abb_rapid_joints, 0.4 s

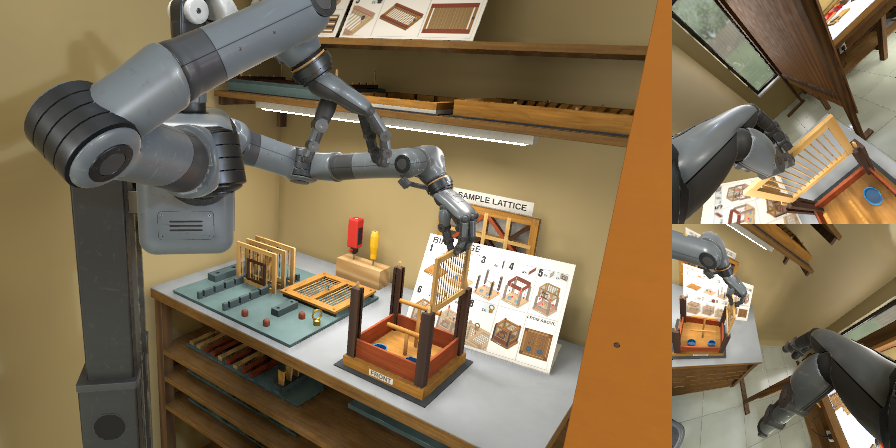R joints 99 138 -52 139 -58 82 -149, 301 -241 1441, 0 0 -100, 100 0 0, 96, tips 17 -13 122, 29 106 123, 6 107 125, -18 107 121. L joints 57 41 -48 94 70 -61 -2, 646 20 1184, 5 -5 -100, -54 84 -6, 0, tips 18 -38 123, 24 -56 124, 6 -54 124, -13 -37 61. Torso joints 857. Camera 94 -1092 1588, 22 93 -29, 98 -21 6
T_ROB_R: MoveAbsJ [98.8,138.5,-52.0,138.6,-58.4,81.8,-148.9], vmax, fine, tool0;
T_ROB_R: g_MoveTo 96.0;
T_ROB_R: Set_thumb [16.9,-12.7,121.9];
T_ROB_R: Set_index [29.1,106.0,123.5];
T_ROB_R: Set_middle [5.6,107.0,124.6];
T_ROB_R: Set_ring [-18.0,106.8,121.1];
T_ROB_L: MoveAbsJ [57.1,40.6,-47.8,93.9,69.8,-61.4,-2.1], vmax, fine, tool0;
T_ROB_L: g_MoveTo 0.4;
T_ROB_L: Set_thumb [17.7,-38.2,123.3];
T_ROB_L: Set_index [24.3,-56.2,124.5];
T_ROB_L: Set_middle [5.6,-54.1,124.4];
T_ROB_L: Set_ring [-12.9,-36.9,61.0];
Set_torso [856.8];

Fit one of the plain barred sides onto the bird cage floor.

T_ROB_R: MoveAbsJ [98.8,138.4,-52.0,138.6,-58.4,81.8,-148.9], vmax, fine, tool0;
T_ROB_R: Set_thumb [16.8,-12.7,121.9];
T_ROB_R: Set_index [29.1,105.9,123.5];
T_ROB_L: MoveAbsJ [56.3,40.2,-48.3,93.4,69.1,-60.3,-2.5], vmax, fine, tool0;
T_ROB_L: g_MoveTo 0.0;
T_ROB_L: Set_thumb [21.4,-69.5,107.5];
T_ROB_L: Set_index [23.3,-39.7,116.8];
T_ROB_L: Set_middle [5.6,-38.0,114.9];
T_ROB_L: Set_ring [-13.3,-37.2,60.4];
